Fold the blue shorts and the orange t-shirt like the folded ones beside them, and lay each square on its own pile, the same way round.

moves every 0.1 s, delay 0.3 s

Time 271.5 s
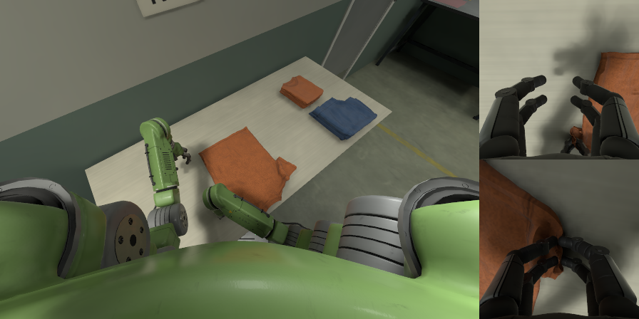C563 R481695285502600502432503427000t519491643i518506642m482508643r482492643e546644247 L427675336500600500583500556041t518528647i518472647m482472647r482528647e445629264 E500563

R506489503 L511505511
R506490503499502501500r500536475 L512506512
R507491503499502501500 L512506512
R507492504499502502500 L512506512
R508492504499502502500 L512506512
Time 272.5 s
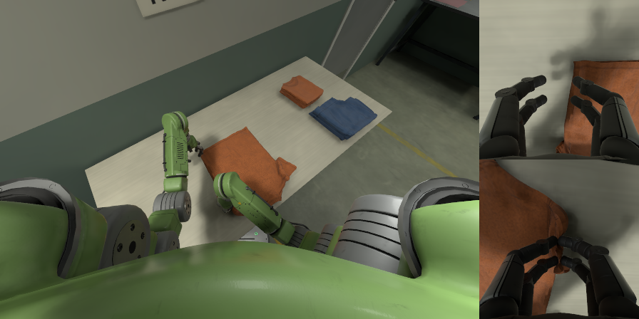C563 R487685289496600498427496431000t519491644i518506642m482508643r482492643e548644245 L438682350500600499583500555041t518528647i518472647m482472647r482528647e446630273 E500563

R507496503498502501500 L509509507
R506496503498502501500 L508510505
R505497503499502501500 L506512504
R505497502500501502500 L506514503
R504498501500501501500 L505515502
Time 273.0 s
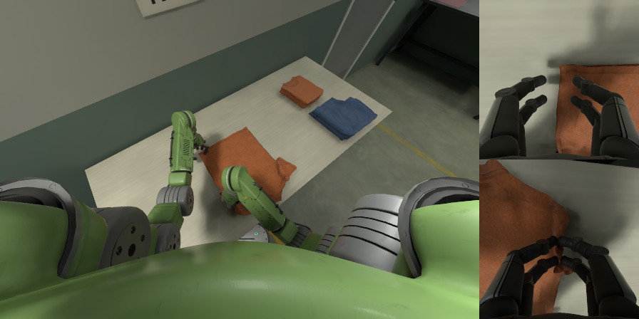C563 R491682291493600495425491435000t519491644i518506642m482508643r482492643e549643244 L444687355500600499583500555041t518528647i518472647m482472647r482528647e447630278 E500563

R504499501499501501500 L504516501
L502510500
hold
L500500499
hold
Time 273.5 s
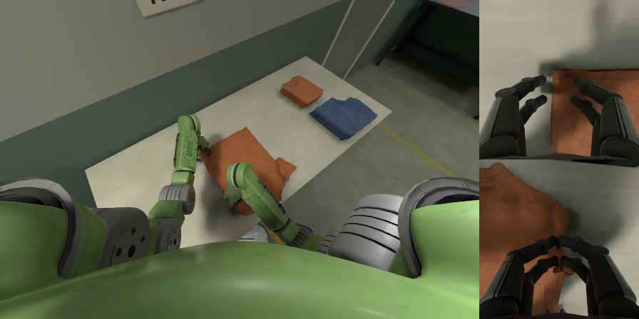C563 R493681293490599494424488437000t519491644i518506642m482508643r482492643e549643244 L446695357500600499583500555041t518528647i518472647m482472647r482528647e448631280 E500563

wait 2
L500500499501500499500
L500501499502500498500
L500502498502500497500
R500499499 L500501499
L500501500
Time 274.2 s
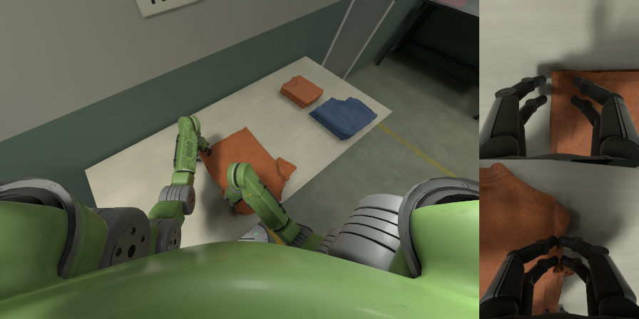C563 R493681293490599494424488437000t519491644i518506642m482508643r482492643e549643244 L446695357502600501583498555041t518528647i518472647m482472647r482528647e448632279 E500563

L501502500
L501502499
L501502499
L500502499
L500502499
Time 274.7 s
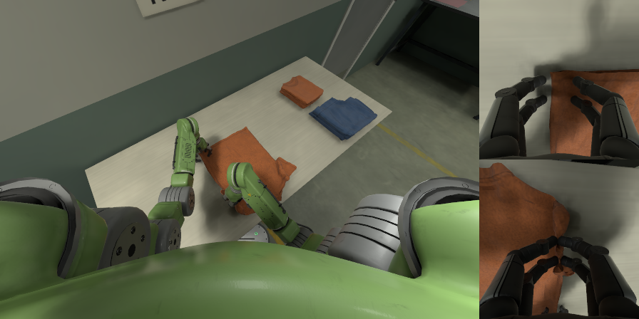C563 R493681293490599494424488437000t519491644i518506642m482508643r482492643e549643244 L446697357503600502583496555041t518528647i518472647m482472647r482528647e447632278 E500563

L500503499
hold
hold
hold
L500502499
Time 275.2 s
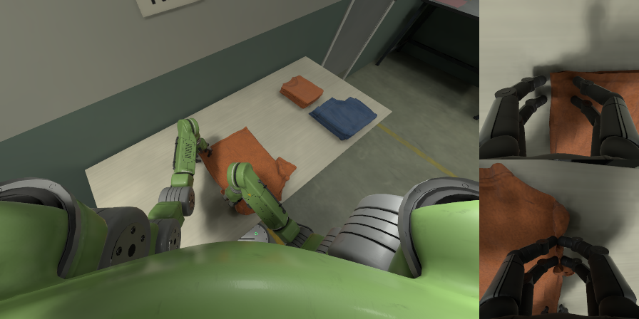C563 R493681293490599494424489437000t519491644i518506642m482508643r482492643e549643244 L446697357503600502583496555040t518528647i518472646m482472646r482528647e447632279 E500563

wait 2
Lt501499499
L501501499t500498500i500502500m500502500r500498500
L502502500t500488496i500517495m500517495r500483495
L503502501t500477492i500533487m500533487r500467487
L504501501t500467484i500544475m500544475r500456475
L504499501t500474487i500534480m500534480r500466480
L504499501t500482492i500524488m500526486r500474486
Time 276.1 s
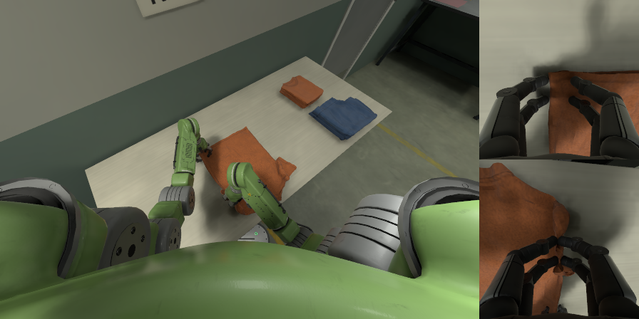C563 R493681293490599494424488437000t519491644i518506642m482508643r482492643e549643244 L447698357503600502583496555025t518521645i518480644m482480644r482520644e448632279 E500563

L503500501t500480491i500527485m500529484r500471484
L503501501t500478489i500528483m500530482r500470482
L503502501t500477487i500530481m500532480r500468480
L504503501t500476487i500531480m500533479r500467479
L504502501
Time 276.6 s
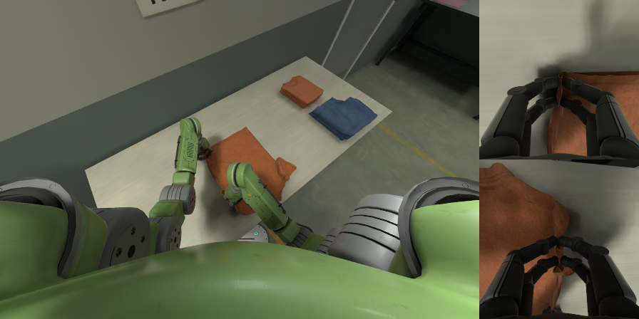C563 R493681293490599494424488437000t519491644i518506642m482508643r482492643e549643244 L449698358503600502583496555000t518510643i518494641m482492642r482508642e448632280 E500563

L504502501t500476486m500533478r500467478
L504502500t500476486i500533479m500534477r500466477
L504502500
L503502500
Lt500475485i500533478
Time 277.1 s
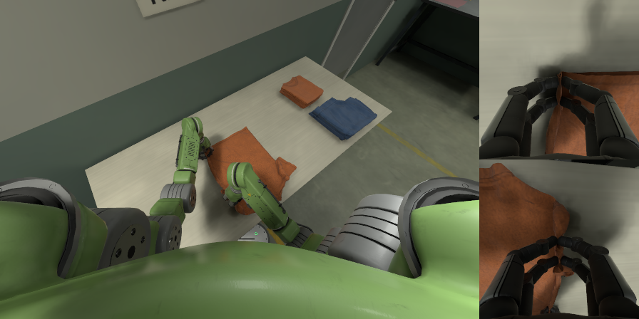C563 R493681293490599494424488437000t519491644i518506642m482508643r482492643e549643244 L450698360503600502583496555000t518509643i518493642m482492642r482508642e449632282 E500563

hold
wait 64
R505495503500502501500 L502497499499500501500
R510490506499503501500 L505491500498500503500
R512489508498503501500 L506488502498500503500
R512490508499503501500 L506488503498500503500m500535477
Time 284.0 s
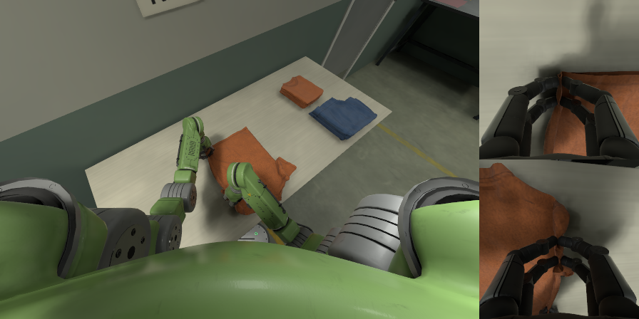C563 R493681293490599494423488437000t519491644i518506642m482508643r482492643e549643244 L451698360503600502583496555000t518509643i518493642m482492642r482508643e449631282 E500563

R512493507499503501500 L506490503498500503500
R513497507498503501500 L506492503498500503500
R514499508498503502500e500494498 L507494503498500502500r500465476e502497506
R514500509498503502500e501496498 L508495504499500502500t500474485m500535476e505495509
R515500509498503502500 L509495505499500502500
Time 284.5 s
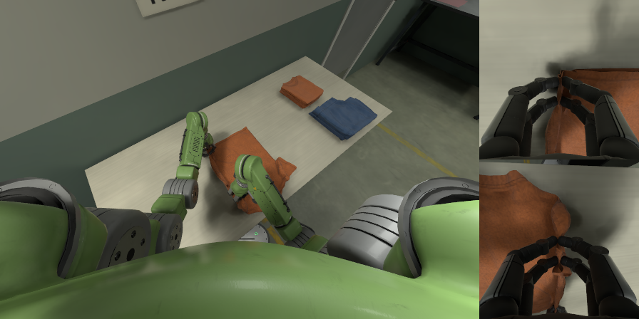C563 R499676297487599492420485442000t519491644i518506642m482508643r482492643e549642244 L453693361498600498583503555000t518509644i518493642m482492643r482508643e451629286 E500563

R515501509498503502500 L509496505499500502500
R515501508498503502500 L509496505499500502500t500474484i500534477r500464475
R514500508498503502500t500526484 L509497505499500502500
R514500508498503502500 L508497505499500502500
R513501508498503502500 L508498504499501502500m500535475
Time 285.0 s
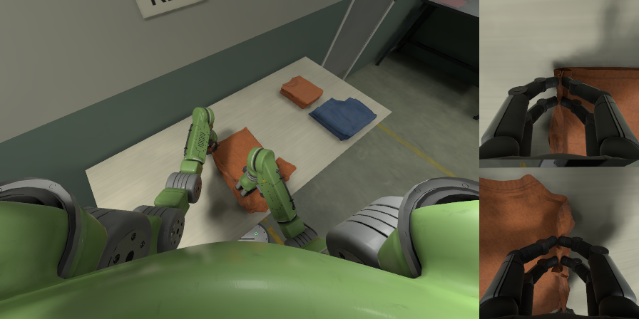C563 R506677302483598488418480446000t519491644i518506642m482508643r482493643e549642243 L457692364494600496583507555000t518509644i518493642m482493643r482508643e453627289 E500563

R512502507498504502500 L507499503499500502500
R512504507497504502500 L507500504499500502500
R511506506497503503500 L507501503498500502500
R511507506497503503500 L506501503498500502500
R511509506497503503500 L506501503499500502500
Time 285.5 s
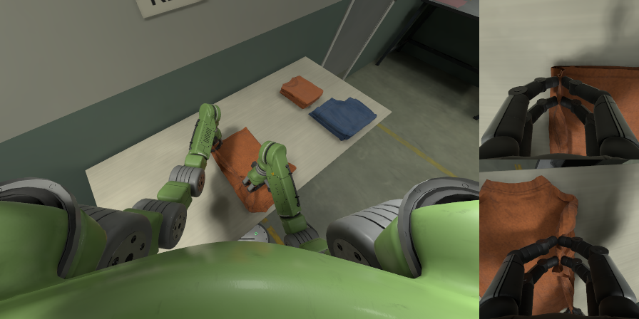C563 R514678306477596485416473453000t519491644i518506642m482509643r482493643e547641245 L462691367490599494583512555000t518509644i518493642m482492643r482508643e456624295 E500563

R510511506497503503500m500464475 L506502503499500502500
R510513506497503502500 L506502503499500502500
R509514506497503502500 L505503503499500502500
R509515505497503503500 L505503503499500502500
R509516505497503503500 L505504502499500502500
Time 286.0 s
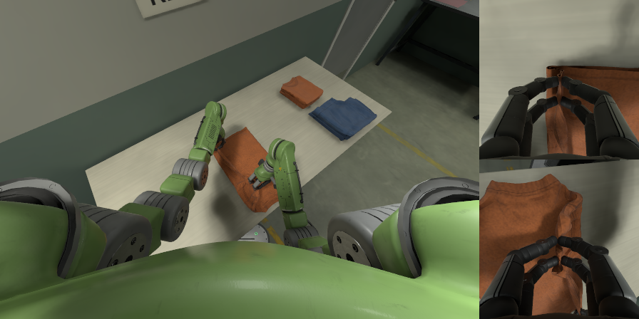C563 R519683310471594481415465460000t519491644i518506642m482509643r482493643e547642248 L465692369486599491582517554000t518509644i518493642m482492643r482508643e459621300 E500563

R509517505497504502500 L505505502499500502500
R507516504498503502500 L504506502499500502500
R504510502499502502500
hold
L500499498500500500500
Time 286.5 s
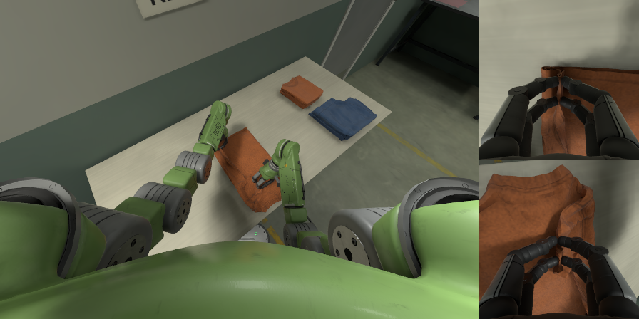C563 R523691313465591477415459466000t519491644i518505642m482509643r482493643e547643251 L467695370483598489582521554000t518509644i518493642m482492643r482508643e461618303 E500563

hold
hold
hold
hold
L499499499
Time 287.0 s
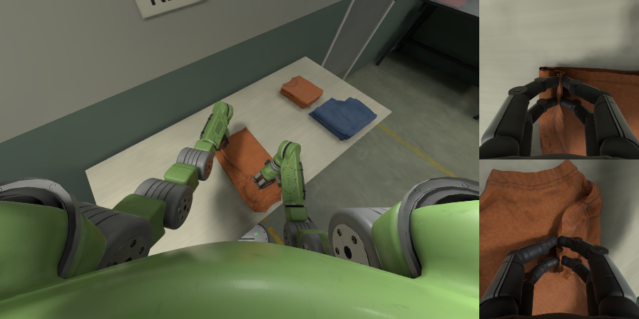C563 R524693314463590477415457468000t519491644i518505642m482509643r482493643e547643251 L468695371482598488581522554000t518509644i518493642m482492643r482508643e462616305 E500563

R499499499
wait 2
L499499499
hold
R501500500e500507504 Le500507500
R504500502
R506501503
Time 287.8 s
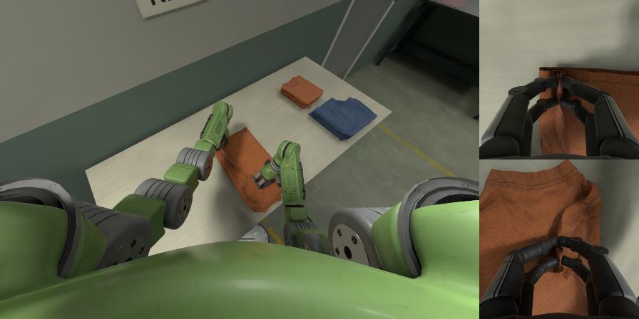C563 R524693314464590477415457468000t519491644i518505642m482509643r482493643e547643251 L468695371482598488581522554000t518509644i518493642m482492643r482508643e462616305 E500563

R506500504499500500500
R507501503
R507500503
R506500503
R506500503
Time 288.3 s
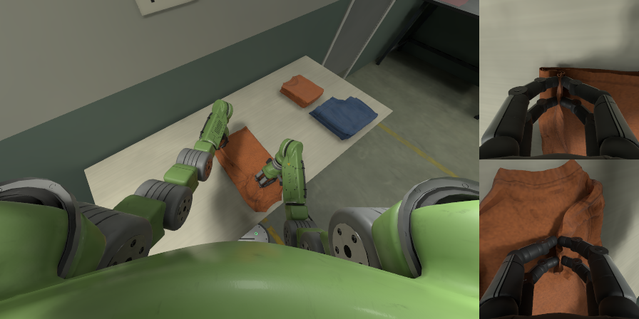C563 R527692315463590476415457468000t519491644i518505642m482509643r482493643e547643254 L468694371482598488581522554000t518509644i518493642m482492643r482508643e462617304 E500563

R505500502
R503500501
hold
hold
hold
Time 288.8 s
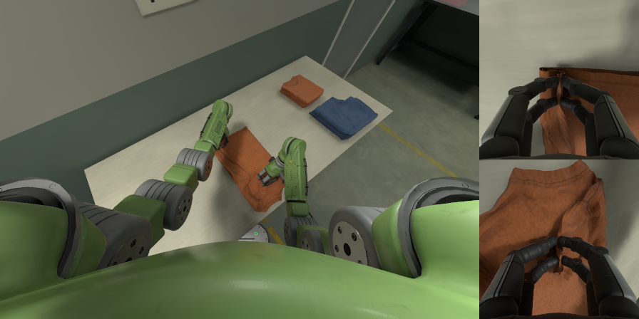C563 R530692317463590476415457468000t519491644i518505642m482509643r482493643e548642255 L468694371482598488581522554000t518509644i518493642m482492643r482508643e462617304 E500563

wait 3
R500499499 L500499499
R500498500501500499500t500525485i500469478m500466477r500534477 L501498499t500475485i500533478m500534477r500466477
R501498500t500522488i500472482m500469481r500531481 Lt500478487i500530481m500531480r500468480
Rt500521488i500473483m500470482r500529482 L501498499t500479488i500528483m500529482r500470482
R501499499t500516493i500480490m500478489r500522489 L501499499500500499500t500484492i500521489m500522488r500477488
R501499500501499499500t500503499i500497499m500494498r500505498 L502499500t500497499i500504499m500505498r500494498
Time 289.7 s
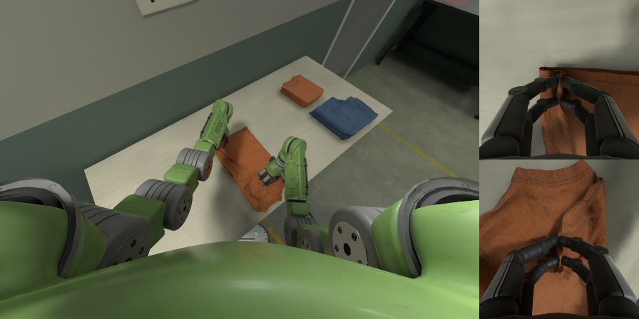C563 R530692317464590476415458468000t519491644i518505642m482509643r482493643e548642255 L468693371482598488581522554000t518509644i518493642m482492643r482508643e462617304 E500563

R501498500t500494502i500510504m500506503r500492503 Lt500506503i500492504m500493503r500507503
R501498500t500493502i500512504m500508503r500490503 L501498499501500500500t500508502i500489504m500490503r500510503
Rt500490502i500516504m500512503r500487503 L501498499t500511502i500486504m500487503r500513503
R501499500500500499500t500496501i500507502m500506501r500494501 L502498499501500499500t500504500i500494501m500494501r500505501
R501498500501500499500t500496500i500505500m500505500r500495500 Lt500504500i500495500m500495500r500505500
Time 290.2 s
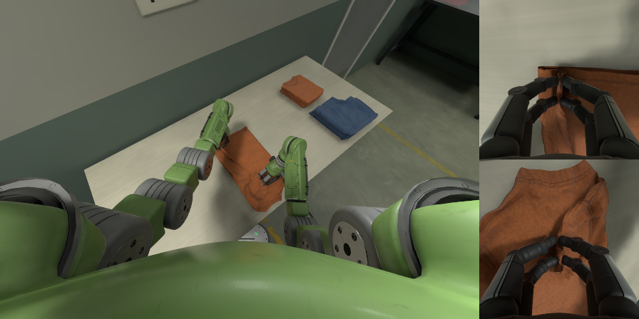C563 R531692318465591477415459467009t519486646i518512645m482512646r482488646e548642255 L469693371482598488582521554010t518514646i518488645m482488646r482512646e462616305 E500563

R501498500 L501499499
hold
Lr500501500
hold
hold
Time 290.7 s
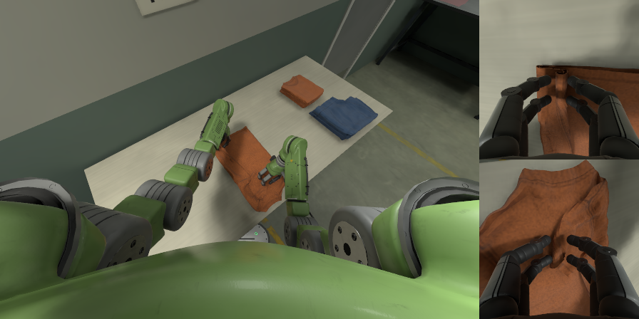C563 R531691318466591478415460466025t519479647i518521646m482521647r482479647e548642255 L470693371483598489582520554026t518521647i518479647m482479646r482521646e463617304 E500563

R505500503502499498500 L505500503501500497500
R510502507503498496500 L510500506503500495500
R511502509504497496500 L512500507504499495500
R511501508504497496500 L511501506504500495500
R510500507504497495500 L510500506504500494500
R509500506504497495500 L509499505504500494500
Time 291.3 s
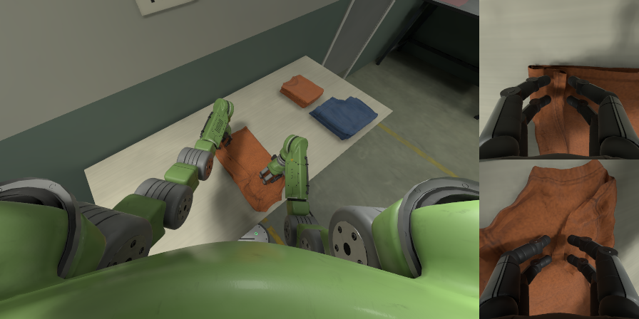C563 R534692320470593479414464464025t519479647i518521646m482521647r482479647e548642256 L473693373488599492582515555026t518521647i518479647m482479646r482521646e463616305 E500563

R508499505504497496500 L507499503504500494500
R507499504504497496500t500499500i500501500m500501500r500499500 L505499502504500494500t500501500i500499500m500499500r500501500
R506498504504497496500 L504498501503500495500
R505497503503497496500t500498500i500502500m500502500r500498500 L503496501502500497500t500502500m500498500r500502500
R505494502503497497500 L503494500502500498500t500501500i500499500m500499500
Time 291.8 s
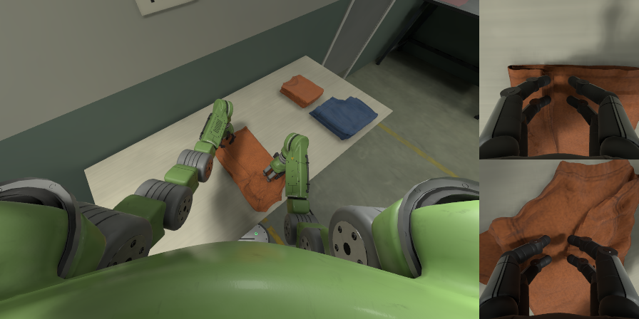C563 R540692324478597485414474456026t519479647i518521646m482521647r482479647e548642257 L478693377499600499583502555027t518521647i518479647m482479646r482521646e462618303 E500563

R505492502503497497500t500498500i500502500m500502500r500498500 L503491499502500498500t500502500i500498500m500498500r500502500
R505489501503498497500 L503488499502500497500t500501500m500499500
R505487500503498497500t500498500i500502500m500502500r500498500 L502486499501500497500t500502500i500498500m500498500r500502500
R504485500503497496500 L502484499501500498500t500501500r500501500
R503484499502497496500t500498500i500502500m500502500r500498500 L502483498502500498500t500502500i500498500m500498500r500502500
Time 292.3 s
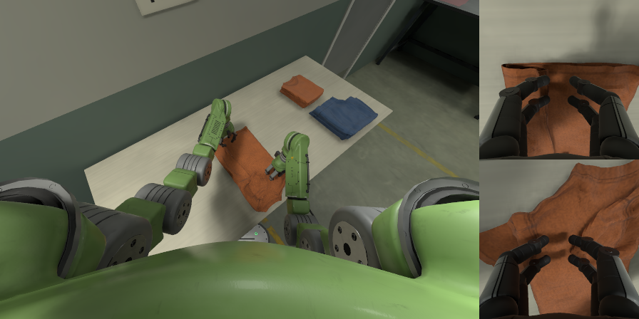C563 R543689326485598490415482450031t519477647i518523646m482523647r482477647e548642257 L480690377504600502583495555031t518524647i518477647m482477647r482523647e461620301 E500563

R503482499502497497500 L501481498502500498500t500501500r500501500
R502483498502498498500 L500481498501500498500
R501489499502499498500 L500488498
L500496498500500499500
R500499499
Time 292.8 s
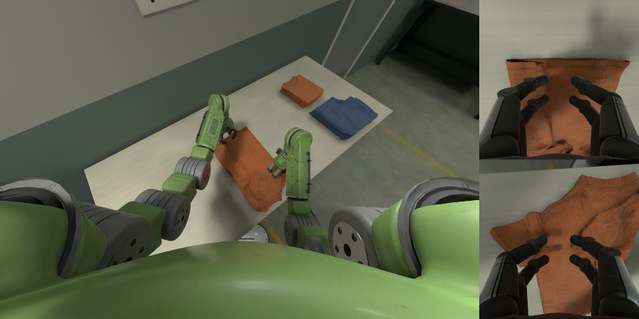C563 R545681326491599494417489446035t519474647i518525647m482525647r482474647e548640256 L481681377508600505583491555035t518525647i518475647m482475647r482525647e460621298 E500563

hold
hold
R490498492501499499500t500499500i500501500m500501500r500499500e499496492 L494498497499500501500t500501500r500501500e500500501
R479497485501499498500t500498500i500502500m500502500r500498500e499497492 L487497494499500503500i500499500m500499500e497500499
R475497482502499497500 L484496493499499503500t500501500
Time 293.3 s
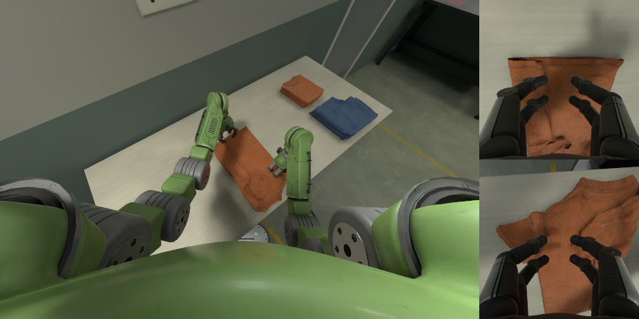C563 R545680326492600495417490445035t519474647i518526647m482525647r482474647e548640256 L482680377509599505583490555035t518525647i518474647m482474647r482525647e460621298 E500563

R475497482502499497500t500498500i500502500m500502500r500498500 L484497492498499503500t500501500i500498500m500498500r500502500
R475497482502499498500 L484496494498500503500t500501500
R476497483502500498500i500502500m500502500r500498500 L484497494498500503500t500502500
R476497483502500498500t500499500i500501500r500499500 L485496494498500503500t500501500m500499500
R477497484501499498500 L486497494498499503500
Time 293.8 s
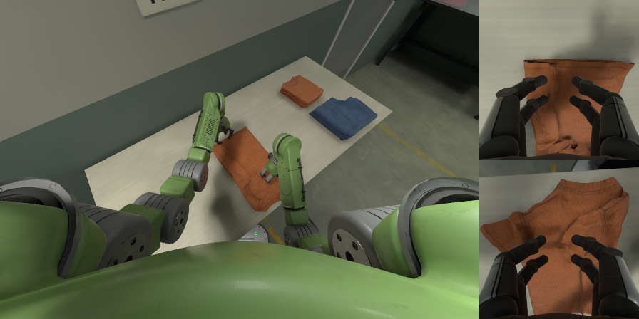C563 R534679319497600498418496444040t519472647i518528647m482528647r482472647e547641248 L474679375504600503583496556038t518527647i518473647m482473647r482527647e458622297 E500563

R486498489 L491498496
R495499496500500500500
L500499499
hold
B500499500
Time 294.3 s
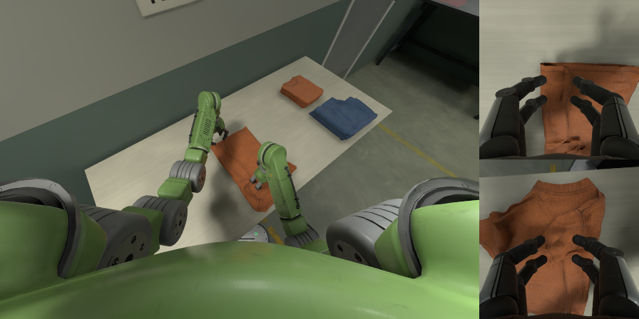C563 R525678313500600500418500443042t519471647i518529647m482529647r482471647e548641244 L468678373500600500582500557040t518528647i518472647m482472647r482528647e457622297 E500563

B504494500
R500500498 B511483499
B520471498
B527460498
B532453498
